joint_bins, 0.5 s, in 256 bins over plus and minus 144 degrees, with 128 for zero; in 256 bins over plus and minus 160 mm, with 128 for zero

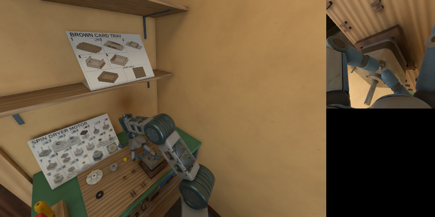R joints 32 -64 36 82 25 86 60, 512 58 100, -33 -24 -92, 60 -80 -1, 12, tips 0 -16 127, 120 0 141, 0 15 128, -119 0 142. Torso joints 582. Base. Camera 24 130 729, 80 -33 -50, -38 -93 0

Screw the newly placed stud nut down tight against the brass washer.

120 128 119 144 141 112 88 19 128 128 128 130 128 127 128 128 128 127 128 127 128 128 128 128
